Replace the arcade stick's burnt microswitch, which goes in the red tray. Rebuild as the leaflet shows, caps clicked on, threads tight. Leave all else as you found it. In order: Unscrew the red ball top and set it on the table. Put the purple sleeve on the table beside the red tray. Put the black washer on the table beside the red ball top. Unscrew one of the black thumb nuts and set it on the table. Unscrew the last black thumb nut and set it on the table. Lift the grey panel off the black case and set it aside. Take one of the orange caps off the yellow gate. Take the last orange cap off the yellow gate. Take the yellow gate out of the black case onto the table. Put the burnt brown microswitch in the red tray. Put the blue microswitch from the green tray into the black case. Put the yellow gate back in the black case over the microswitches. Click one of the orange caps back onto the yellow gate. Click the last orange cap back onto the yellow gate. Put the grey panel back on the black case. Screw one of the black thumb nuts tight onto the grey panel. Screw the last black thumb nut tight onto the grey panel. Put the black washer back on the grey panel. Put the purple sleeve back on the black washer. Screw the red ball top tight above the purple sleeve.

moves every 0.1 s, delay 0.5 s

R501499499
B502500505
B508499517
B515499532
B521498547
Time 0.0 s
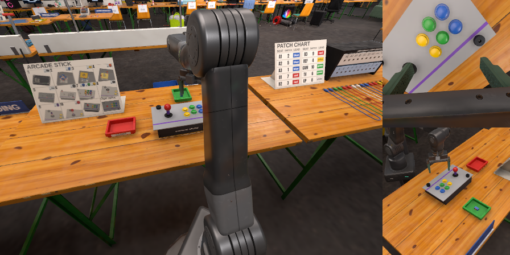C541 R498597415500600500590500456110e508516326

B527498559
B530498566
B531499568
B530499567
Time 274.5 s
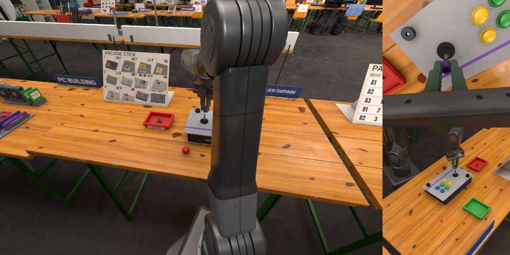C541 R511607403500600500579500439014e513512318

R501505499
R500505499
R500505499
R500505499
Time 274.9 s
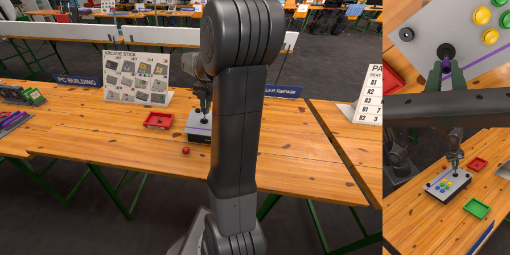C541 R511610403500600500579500439014e513513319

R501505499
R501505499
R500504499
R500504499
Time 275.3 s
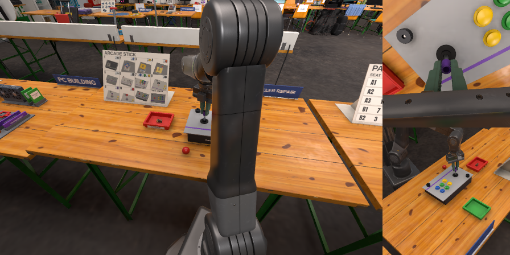C541 R511612403500600500579500439014e513513320

R501505499
R501506499
R500505499
R500505499
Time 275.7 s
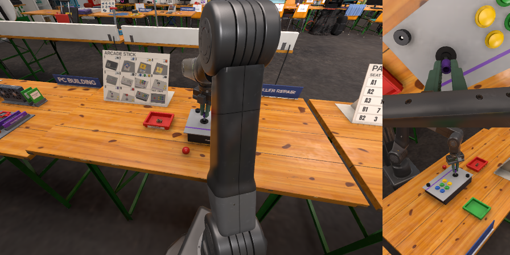C541 R511615403500600500579500439014e513513321

R501505498
R501504498
hold
hold
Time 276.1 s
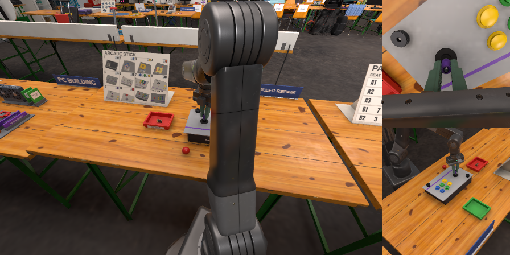C541 R511617403500600500579500439014e512514322

R500500499500500500516
hold
hold
hold
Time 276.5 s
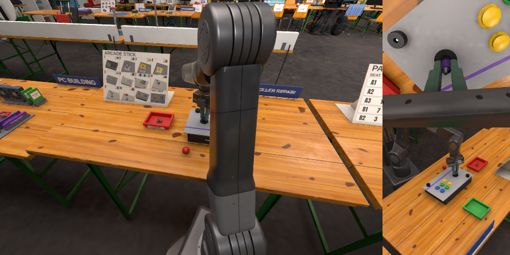C541 R511619403500600500579500439014e512514322

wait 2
R501495499
R501485499
R500476499500500500520
R499474497
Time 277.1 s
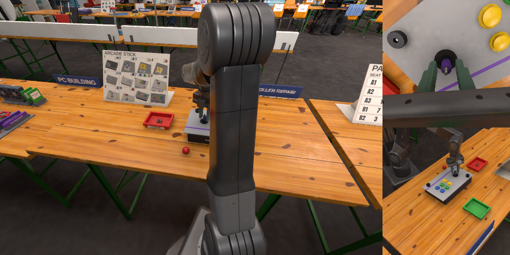C541 R511619403500600500579500439030e512514322

R497478492500493500500
R492487484500480500500
R486495476500468500500
R482500470500460500500
R481503466500455500500
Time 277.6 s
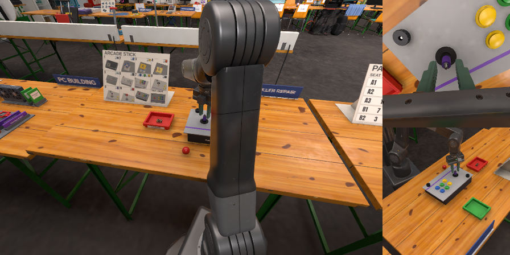C541 R511612403500600500579500439030e513513319

R481507465500454500500
R481509465500454500500
R480510465500454500500
R481512467500455500500
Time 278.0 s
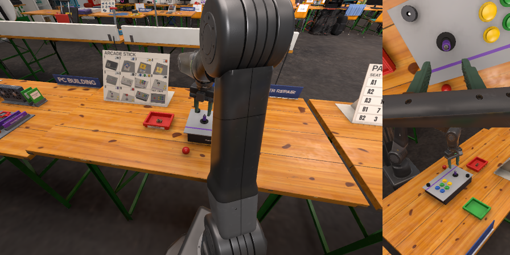C541 R506608395500600500596500471050e513510310

R484515472499456500500
R488519478499462500500
R491523483500477501500
R494525488500491501500
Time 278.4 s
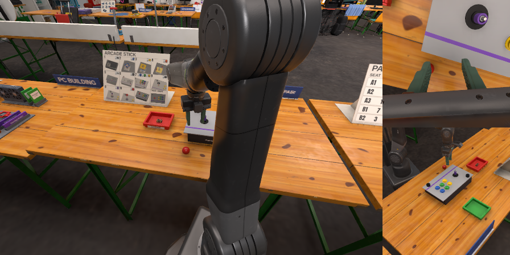C541 R498611380500600501592499540050e513507299

R497524493
R499519497500500500500
R500510499
hold
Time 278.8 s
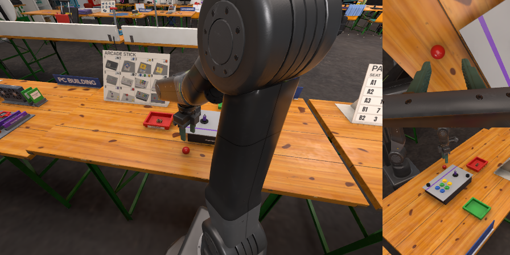C541 R491619369501600500553499585050e513507296

hold
hold
hold
hold
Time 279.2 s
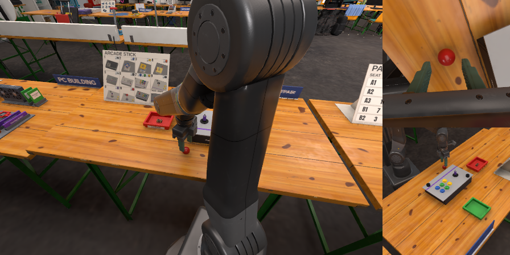C541 R490628366500600500550500587050e510508300

R501500500
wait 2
R501508500
R501516500
R501517500
R500514499
R500512499
R501510499
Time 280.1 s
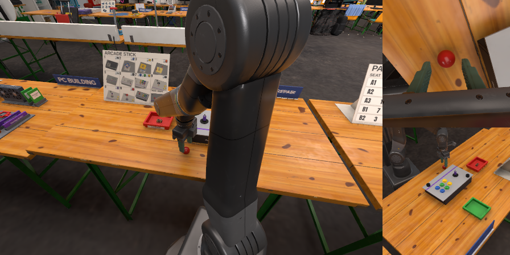C541 R490629366500600500550500587050e509508301

hold
R501501500
hold
R500499499500500500475
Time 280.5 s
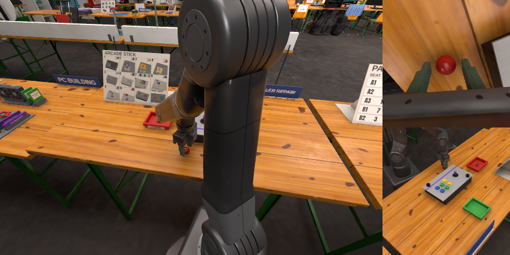C541 R490636366500600500550500587050e506509306

R501499499
hold
hold
hold
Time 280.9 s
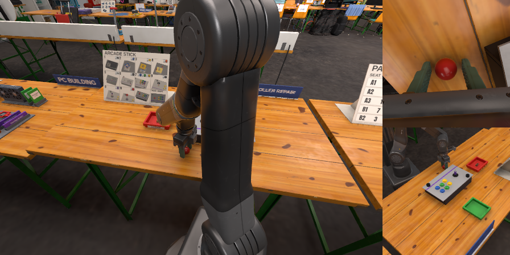C541 R490638366500600500550500587050e506510307

hold
hold
hold
hold
hold
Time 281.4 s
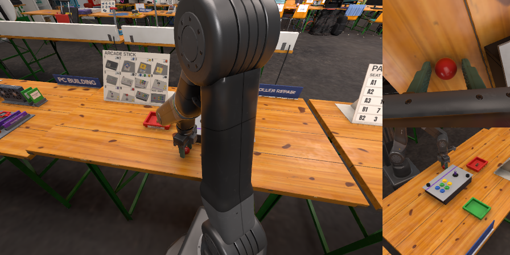C541 R490638366500600500550500587048e506510307

R500487500
R500473500
R502461501
R504455505500497500500
R508458512500485500500
R512466519500471500500
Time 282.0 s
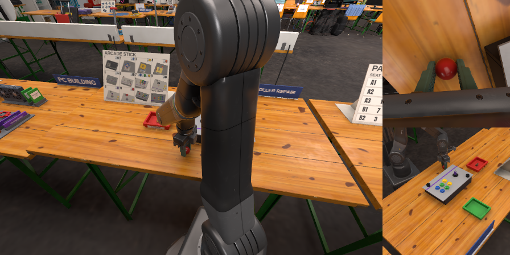C541 R490637366500600500550500587034e507509306

R516475526500460500500
R519482530500454500500
R521485533500452499500
R521485534500452499500
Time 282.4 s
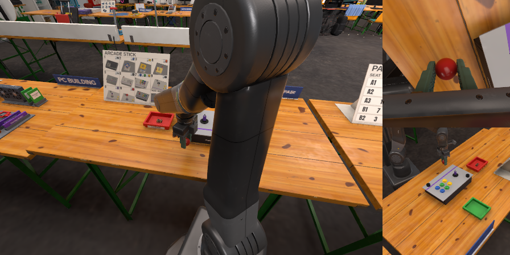C541 R491620368500600501546499589034e513507296

R521486533500452500500
R520487532501452500500
R518491528501456500500
R514496522501462500500
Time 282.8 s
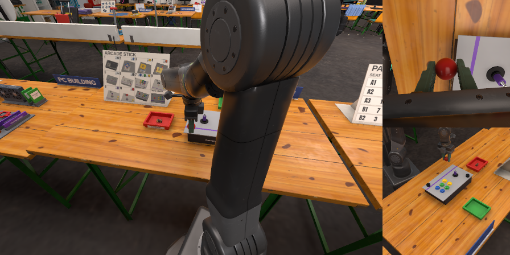C541 R498610380499600500485500599034e514508301

R509506514500477500500
R506513507500492499500
R503510502
R501503500501500500500
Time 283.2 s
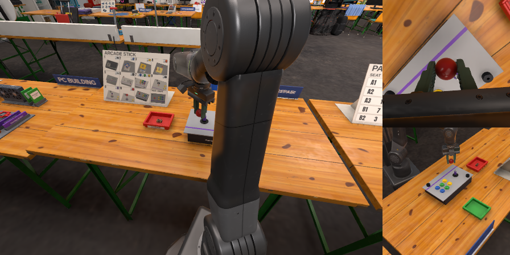C541 R506604395500600500424500565034e514510310

hold
hold
hold
hold
